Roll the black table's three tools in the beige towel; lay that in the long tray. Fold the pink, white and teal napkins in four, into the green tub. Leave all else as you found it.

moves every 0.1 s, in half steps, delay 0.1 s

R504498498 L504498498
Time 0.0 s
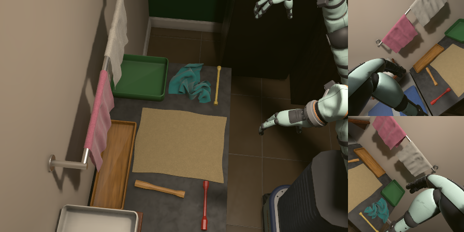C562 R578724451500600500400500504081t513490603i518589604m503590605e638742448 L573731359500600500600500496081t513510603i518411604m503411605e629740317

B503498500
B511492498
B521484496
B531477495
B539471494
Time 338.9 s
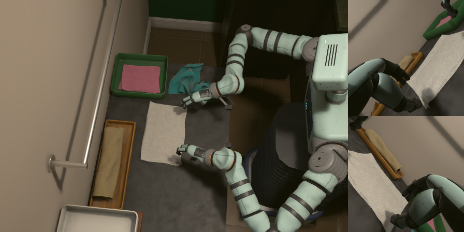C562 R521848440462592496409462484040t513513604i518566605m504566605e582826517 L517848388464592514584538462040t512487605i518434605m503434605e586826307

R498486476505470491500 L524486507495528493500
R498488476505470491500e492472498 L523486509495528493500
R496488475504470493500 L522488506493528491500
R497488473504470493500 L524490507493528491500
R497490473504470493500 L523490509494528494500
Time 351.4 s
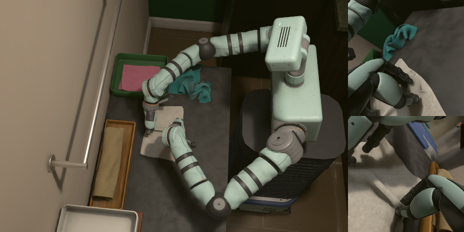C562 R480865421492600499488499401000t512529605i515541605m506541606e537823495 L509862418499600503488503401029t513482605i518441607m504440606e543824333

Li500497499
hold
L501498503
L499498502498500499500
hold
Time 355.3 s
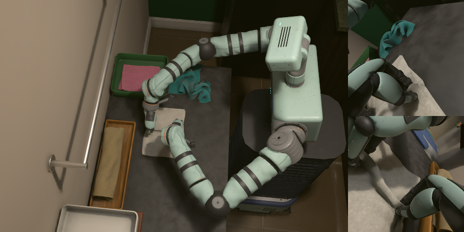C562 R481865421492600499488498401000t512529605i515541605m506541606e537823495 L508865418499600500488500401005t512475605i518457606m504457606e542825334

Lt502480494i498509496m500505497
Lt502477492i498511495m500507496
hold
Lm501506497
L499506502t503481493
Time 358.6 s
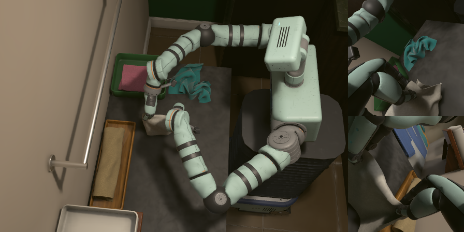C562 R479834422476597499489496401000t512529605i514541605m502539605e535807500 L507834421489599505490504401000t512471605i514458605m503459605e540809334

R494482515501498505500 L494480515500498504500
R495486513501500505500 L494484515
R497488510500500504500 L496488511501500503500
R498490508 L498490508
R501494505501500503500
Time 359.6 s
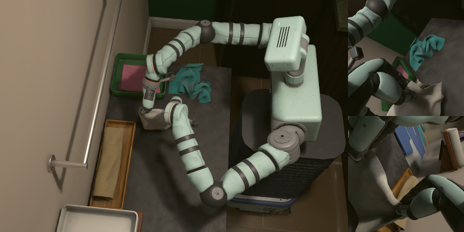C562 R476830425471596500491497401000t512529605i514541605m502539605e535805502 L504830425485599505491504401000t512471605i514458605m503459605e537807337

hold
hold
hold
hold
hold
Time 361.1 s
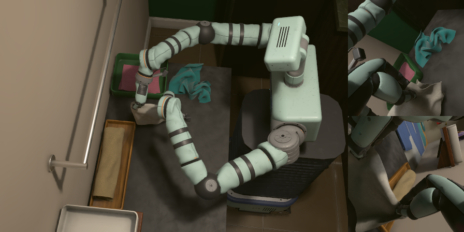C562 R467830431465594500492497400000t513529605i514541605m502539605e535806502 L496830431481598505492503400000t511471605i514458605m503459605e533808345

R482498527501500505500 L482496527500498504500
R482498527500500507500 L482496527
R482496527500500507500 L483496525501500505500
R482498527 L485498526
R483498525501500503500 L484498528
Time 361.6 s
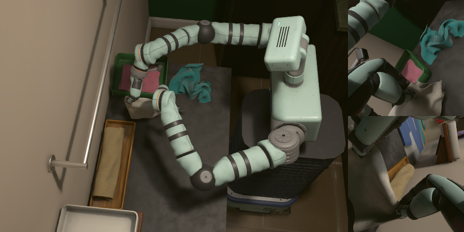C562 R461830438461592500492497400000t513529605i514541605m502539605e535806503 L490830438478597505492503400000t511471605i514458605m503459605e529808352

R485500526500500504500 L482498527501498503500
R484500528500500504500 L485500526500498504500
R484500528500502504500 L486500529500500504500
R487500527 L486500529
R487502530502500504500 L488500528501500503500
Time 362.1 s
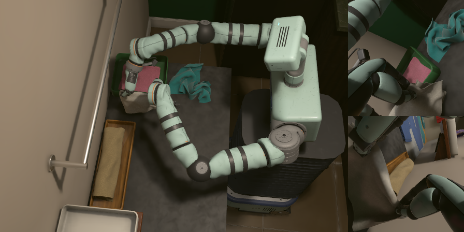C562 R455830445458591500492496400000t513529605i514541605m502540605e535807504 L485831446476597505493503400000t511471605i514458605m503459605e527809360

R490504529501500505500 L490502529501500505500
R493504531 L492502530
R497504533500500504500 L495502532
R501504533 L501502533501500503500
R504504533 L504504533
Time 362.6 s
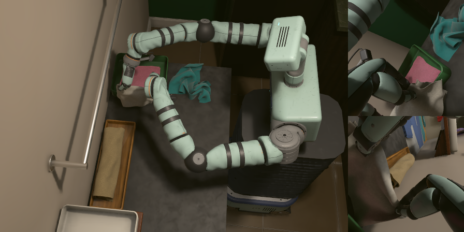C562 R452832453455589500492496400000t513529605i514541605m502540605e536808507 L481832454474596505492504400000t511471605i514458605m503459605e525809369

R505504531 L505504531501500503500
R505504531 L507504532501500503500
R505506531 L505506531
R504506533 L505506531
R505508531 L505506531501498503500
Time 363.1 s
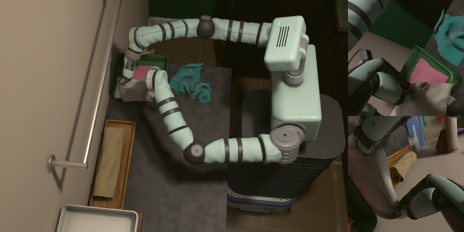C562 R452834462454589500492496400000t513529605i514541605m502540605e537811514 L481835463472596505492503400000t511471605i514458605m503459605e524810376

R505508531e504502514 L505506531
R505508531 L505508531
R505508531 L506508529
R506510529 L506510529501500503500
R504510528 L504512528
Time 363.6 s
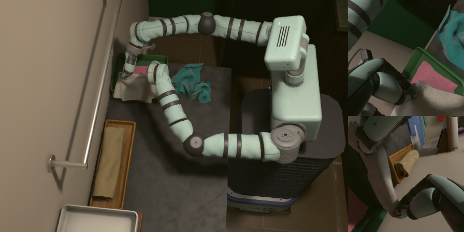C562 R453837471454589500492496400000t513529605i514541605m502540605e539812519 L482837471471596505493503400000t511471605i514458605m503459605e524811383

R504512528 L504512528499500502500
R505514526498500499500 L507512527
R505514526 L507514527499500502500
R505514526 L505514524
R506514522501500498500 L506512522
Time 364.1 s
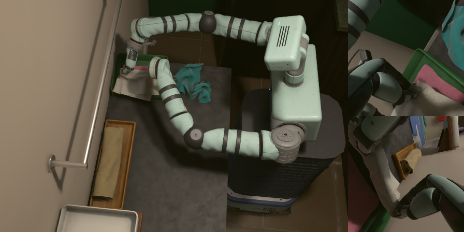C562 R453842479455589499492495400000t513529605i514541605m502540605e541816524 L482842479470595504493502400000t511471605i514458605m503459605e525812391

R506512517 L506510517499500502500
R505508512498500499500 L505508512
R504504509 L504504509
R502500504
R503498499 L504498498
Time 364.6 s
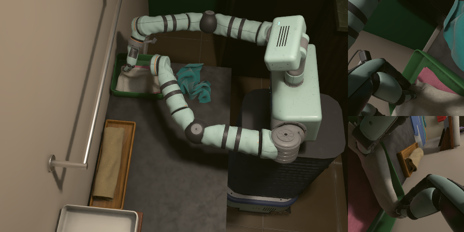C562 R454845484456590498492495400000t513529605i514541605m502540605e542818526 L483846485470595504493501400000t511471605i514458605m503459605e526813396

hold
hold
hold
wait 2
R503496495 L505494496
hold
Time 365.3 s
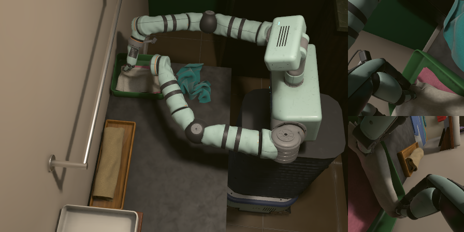C562 R454846484456590499492495400000t513529605i514541605m502540605e542818526 L483846485470595504493502400000t511471605i514458605m503459605e526814396

R504496498
hold
L504496498
R504492498 L503492495
R502484497502500501500 L503484495
R503476495 L503476495502500501500
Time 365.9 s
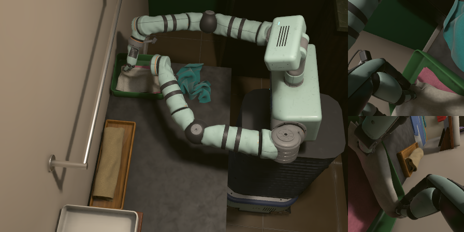C562 R454845484456590499492495400000t513529605i514541605m502540605e542818526 L483845484470595504493501400000t511471605i514458605m503459605e526813395

R503468490 L502468492503500499500
R503464488501500503500 L503462488
R502464485502500504500 L503462483501500498500
R502466480 L502466480501500498500
R503470476 L503470476501500498500
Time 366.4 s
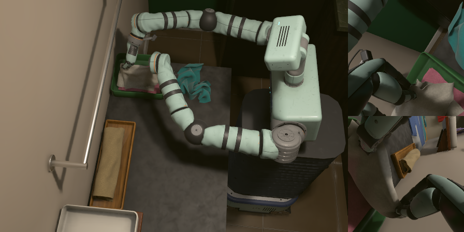C562 R453837482454589500493496400000t513529605i514541605m502540605e541814525 L483837481470595505493503400000t511471605i514458605m503459605e525810393

R503472472 L503472472501500498500
R504476470 L504474470
R503480467 L503478467
R504482465 L504482465499500497500
R504484465 L504484465e497492473
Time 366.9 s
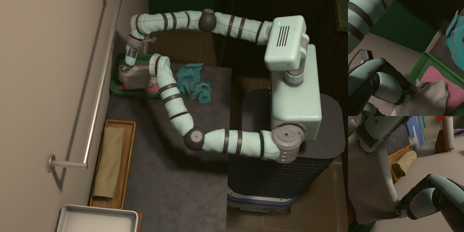C562 R454831474454589500492496400000t513529605i514541605m502540605e539810521 L483831474471596506493504400000t511471605i514458605m503459605e524807387

R504486465e492486474 L504486465e497492470
R505488464500500500500 L505490464
R509490466501500498500 L508492463499500497500
R513496466500500496500 L513494466499502495500
R518498469500500493500 L518496469499502495500
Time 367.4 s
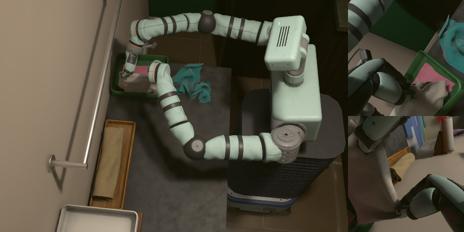C562 R455828464456590501492497400000t513529605i514541605m502540605e538807517 L484828464473596505493503400000t511471605i514458605m503459605e524806378

R522498474500502493500 L522498471499500495500
R526496476499502495500 L525498473500500496500
R529496478499500495500 L530496476500502496500
R531498479499500495500 L532498477499502495500
R531498479500500493500 L531498479
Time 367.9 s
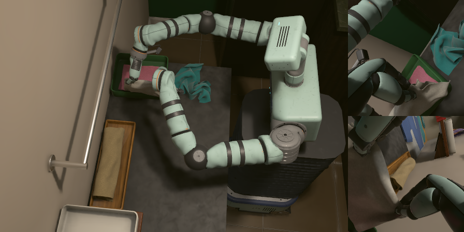C562 R461829457461592500491497400000t513529605i514541605m502540605e538807516 L490829457477597505491503400000t511471605i514458605m503459605e525806369

R532500482500500493500 L532498482500500496500
R533500483500500493500 L532498482500502496500
R532498484500500493500 L533498483499502495500
R533498487500500493500 L534498485499500495500
R535500488498500492500 L535500488499500495500
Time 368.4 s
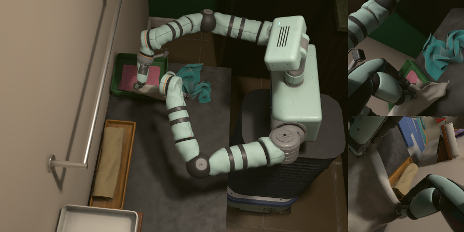C562 R469829452467594500490497401000t513529605i514541605m502539605e538807519 L499829452481598505491503400000t511471605i514458605m503459605e526807362

R537500489498500492500 L536500491499500495500
R537500492500500493500 L537500492499500495500
R536502493500498493500 L537502492500502496500
R536502493500498493500 L536502493500502496500
R536504491498500492500 L536504491500500493500
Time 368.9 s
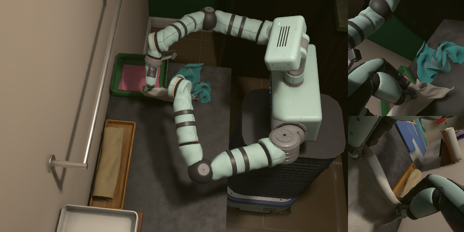C562 R479830450473596499491497400000t513529605i514541605m502539605e540808522 L508830449485599505490504401000t511471605i514458605m503459605e528806357

R534504490498500492500 L535506488500500493500
R530506485499500490500e500498500 L531508486499500495500
R525510477 L524510479499500495500
R516512472500498496500 L516512472
R511514469500498496500 L511512469499500497500
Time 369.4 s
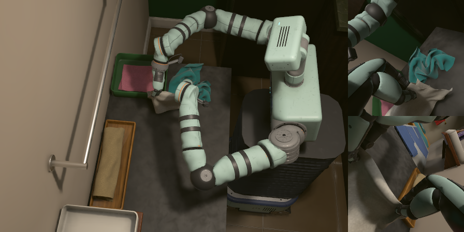C562 R487833445480598499490497401000t513529605i514541605m502539605e540808524 L516833445491599504491503400000t511471605i514458605m503459605e529807352

R509512468 L507512469499500497500
R507512469499500497500 L507514469
R505512468 L507514469499502497500
R505514468498500499500 L505514468
R504514470 L504514470
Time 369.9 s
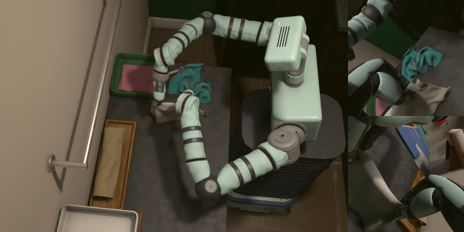C562 R488837436483599498491497400000t513529605i514541605m502539605e538810518 L517838436493600504490504401000t511471605i514458605m503459605e533810344

R503516472501500498500 L501514470501500498500
R503516472 L501516470
R502516469 L501518470501500498500
R501516470503500499500 L501516470
R502518473 L501516470501500498500
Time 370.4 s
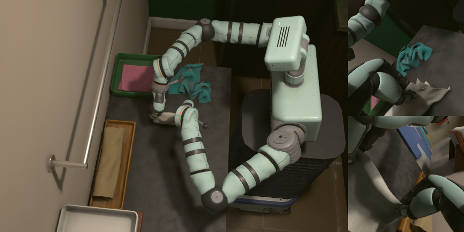C562 R488843428484599499491498400000t513529605i514541605m502539605e537812511 L517843427494600505491505401000t511471605i514458605m503459605e538813336

R502518473 L502518473503500499500
R502518473503500499500 L501520475503500499500
R501518475 L501520475
R501520475503500499500 L502520473501500498500
R501522475 L501520475503500499500
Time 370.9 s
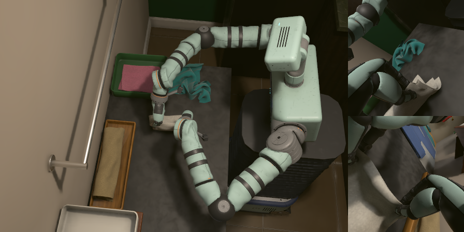C562 R488849420486599502491501400000t513530605i514541605m502539605e536814503 L517849420495600508491507401000t511471605i514458605m503459605e544817329

R501522475503500499500 L501522475503500499500
R503522476504500500500 L501522475503500499500
R502522478506500501500 L502522478505500499500
R502524478506500501500 L502524478507500500500
R503524479504500500500 L502524478507500500500
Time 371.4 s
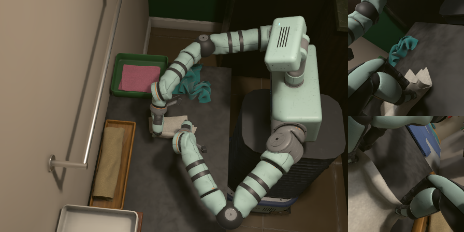C562 R487856413486599506491505401000t513530605i514542605m502539605e536816494 L517856413496599512491512401000t511471605i514458605m503459605e551821323

R502522480504502500500 L502522480504500500500
R502520485504500500500 L501520482504500500500
R503516488504500500500 L501518487
R503512490504500500500 L501512491503500499500
R502506497 L502506497
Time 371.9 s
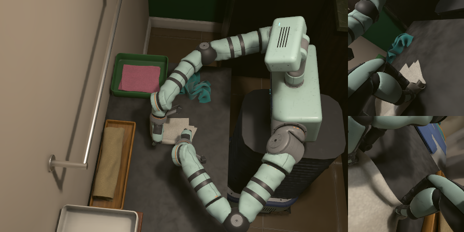C562 R487863408487599511491510401000t513530605i514542605m502539605e537818485 L516862407496598517491517402000t511471605i514458605m503459605e557825320

R503500499 L503500499
hold
hold
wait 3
R501498505 L502498504
L501498505
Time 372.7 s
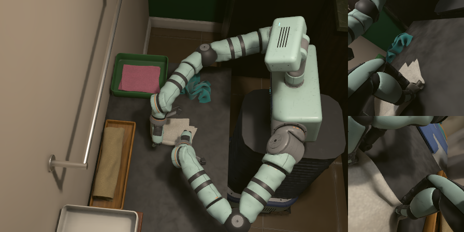C562 R487863407487598512491510401000t513530605i514542605m502539605e537818484 L516863407496598518491517402000t511471605i514458605m503459605e557825319

hold
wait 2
R503496502t501518494i502489496m501496498 Lt503483494i502510496m501504498
Rt500508497i503497499m500505500 L503496499t502492497i502502498m500496499
R502494501t500496499i502510501m501514501 L503494499t501504499i502487501m500486500
R503494499t499491499i502517500m500515500 L503494499t501509500i502484501m500483501
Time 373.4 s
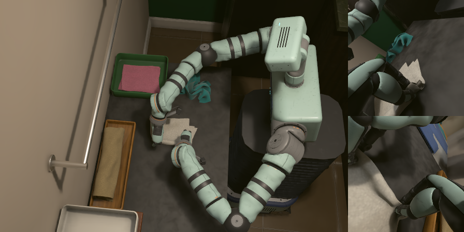C562 R487863408487598512491510401000t513529605i515541605m502540605e537818484 L516863407497598518491517402001t512471605i515458605m504458605e557825319

R504494498t499489499i501518499m501513499 L503494499t501512500i502483500m500487500
R503494499t500492500i501511499m501509500 L503494499t500507501i501492500
R503492499t500497500m501505500 L503494499
L503494499
R504494500 L503494499
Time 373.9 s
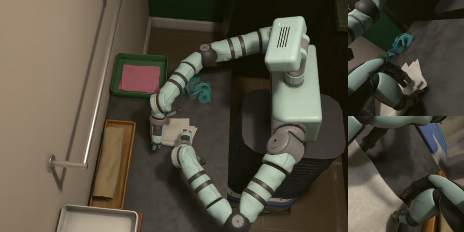C562 R487862407487598512491510401026t513520604i518559605m504558605e537817483 L516862407496598518491517402027t513480605i518441606m503441605e558825319

R504494500 L502494501
R502492501 L502494501
L503494499
R503494502 L503494499
hold
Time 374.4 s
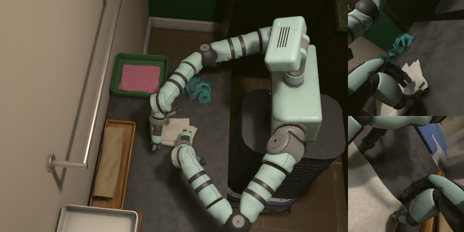C562 R487862407487598512491510401027t513520604i518559605m504559605e537817483 L516861406497598518491517402027t513480605i517441606m503441605e558824319

hold
hold
R503488502 L502486501
R503476502497502501500 L503476499497498501500
R502466504493504500500 L504468498496496500500
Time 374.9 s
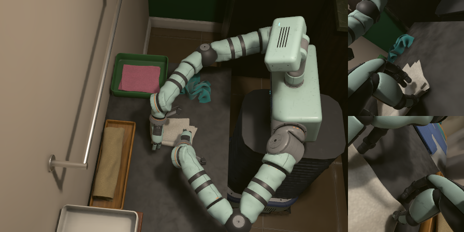C562 R487860406487598511491510401027t513520604i518559605m504559605e537816483 L516860406496598517491517402027t513480605i517441606m503441605e558824319

R501460510487506502500 L507464500496494500500
R500464521484512504500 L509466505497488498500
R497470528484518504500e495496555 L511468509499482497500
R496476535484518504500 L513476513499480497500
R496478539484514504500 L512480514499482497500
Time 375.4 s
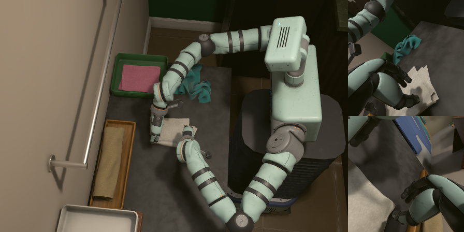C562 R486852411484599500479497402027t513520604i518559605m504559605e535815493 L518852406496599514502514401027t513480605i517441606m503441605e558817317

R495484541485514503500 L513484517501486498500
R492488542487512502500 L515488518501488498500
R491490543490510501500 L515490518501488498500
R494492543492510502500 L513492517501488498500
R494494538492510502500 L511492516501490498500
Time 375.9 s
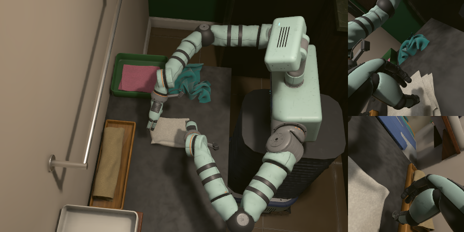C562 R483848421481598490468485406027t513520604i518559605m504559605e537817508 L521849411496599514516514402027t513480605i517441606m503441605e558814317

R494496534492508502500 L511494516501494498500
R496496526495506501500 L509496512501496498500
R499498518 L507498509498496499500
hold
hold
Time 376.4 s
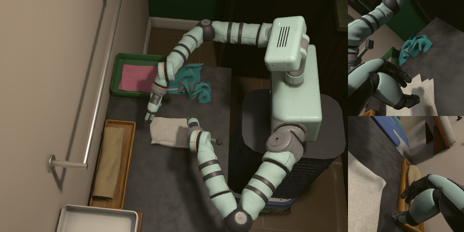C562 R481848428479597487463480409027t513520604i518559605m504559605e538819516 L523848414497599513522514403027t513480605i517441606m503441605e556813318

L503496502
hold
R502496504
R501498505 L503498506502502501500
R498498508503498499500 L506498513502504501500
R495500513505494499500 L508500518503506499500
R494502515507494500500 L509502524504510500500
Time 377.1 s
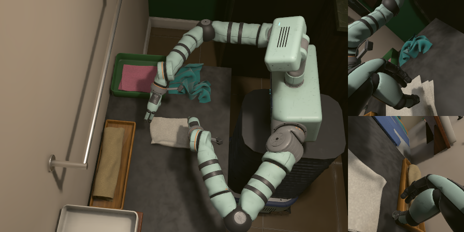C562 R481848429480597488464481409027t513520604i518559605m504559605e538819516 L524848415497599514520515403027t513480605i517441606m503441605e555814319

R493504517510494499500 L509502524504510500500
R494504515510492499500 L509504524504510500500
R494506515510492499500 L509506524504512500500
R494508515510492499500 L508506521504512500500
R496510514510492499500 L508508521504512500500
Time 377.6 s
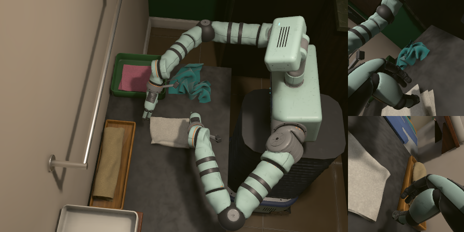C562 R478851433482598495470489405027t513520604i518559605m504559605e538817514 L525850421499598519510519402027t513480605i517441606m503441605e552819322

R496510514510492499500 L508510521506512501500
R496512514513492498500 L507512520506512501500
R498514511513490498500 L508514518506512501500
R499516509513490498500 L507516516506514501500
R499516509512492500500 L505516515504512500500
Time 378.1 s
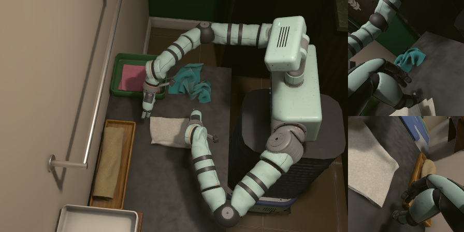C562 R477855437484599503478500402027t513520604i518559605m504559605e537817511 L527854426500597524499524403027t513480605i517441606m503441605e549825326

R501518510507496500500 L505518512502508501500
R503520506 L504520509
R504520505 L502522508500500500500
R504520505 L503520506
R502520504 L502518504
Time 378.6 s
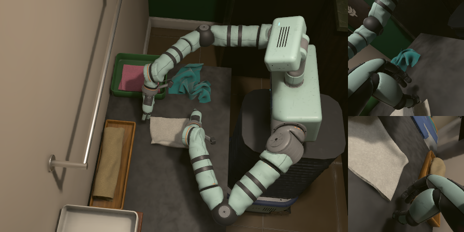C562 R476861438484598508482505402027t513520604i518559605m504559605e537819509 L527860429502597526492526404027t513480605i517441606m503441605e549831328

R503516502 L502516501
R504510500 L502512501
R503506502 L503506502
L503502502
Ri500500501 L502502501
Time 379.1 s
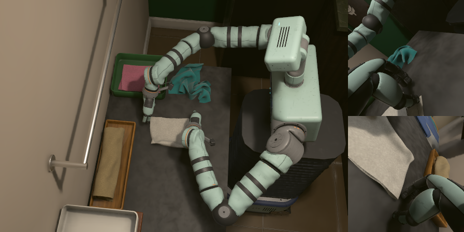C562 R477865438484598508482505402027t513520604i518559605m504559605e538822509 L528864430502597526493526404026t512480605i517441606m503441605e550834329

Lt501500500
hold
Lt501501500
R503502502
R506502501
R510500503
R512500503 Lt501502500
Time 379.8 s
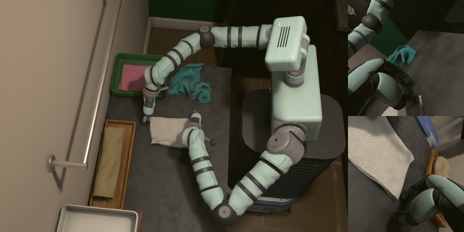C562 R477865438484598508482505402026t513520604i517558605m504559605e538822509 L528864429502597526493526404026t512479604i517441606m503441605e550834329

R513500501i501500500
R513500501
R513500501
R512500500i501501500
R512500500
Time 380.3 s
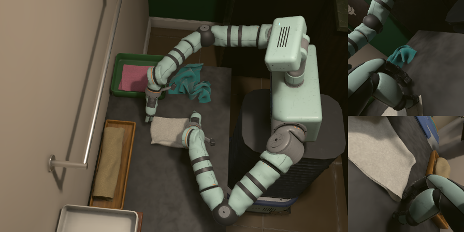C562 R479865438484598508482505402026t513520604i518558605m504559605e538822512 L528864430502597526493526404026t513480604i517441606m503441605e549834329

R512500500i501502500
R512500500 Lt501502501
R513500501
R512498500i501502501
R512498500
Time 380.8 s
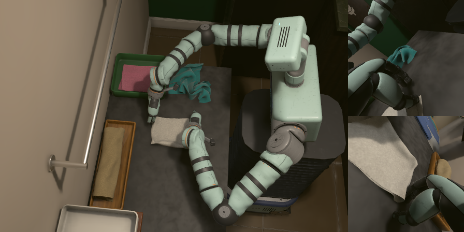C562 R482865438484598508482505402026t513520604i518558605m504559605e538822513 L528864430502597526493526404026t512480604i517441606m503441605e549834329

R512500500i500502501 Lt502502501
R510500499e499496502
R507500500e500496500
R507500500
Ri501503500
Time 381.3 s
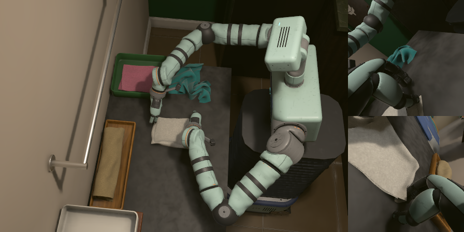C562 R484865438484598508482505402026t513520604i518558605m504559605e538821514 L528864430502597526493526404026t513479605i517441606m503441605e549834329

hold
Lt501503500
hold
Rt500497500i500506501m500503500 Lt501505500i500498500m500498501
R496498502 L503496502500498500500t501506500m500497500
R489498503i500507501 L504492500500496500500t501507500
R483496502 L503484499500494500500i500499500
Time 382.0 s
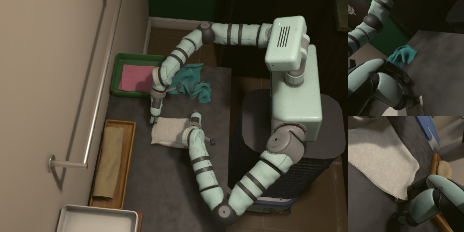C562 R484865438484598508482505402030t513518604i518560605m504561605e539821514 L528864430502597526493526404030t513482604i518440606m503440605e549833329

R480496502 L502478501498494499500t499500500
R480492502 L502478504497490501500t499498500
R485490503 L502480504496484500500t499497500
R492488502497498501500i500498500 L503482502496476500500
R499486502i500497499 L502484504496472500500
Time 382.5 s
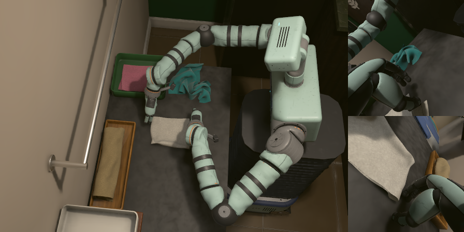C562 R478864438484598508482506402034t512517604i518565606m504562605e538821510 L528860430500597523502523403033t513484604i518439606m503438605e549830328

R500486500498498499500i500497499 L500488504497470498500
R500486500i500498500 L497490505495470497500
R501486498499500497500 L497490505494470499500
R501486498498500496500 L496490507494468499500
R501488498497498498500 L496492507496468500500
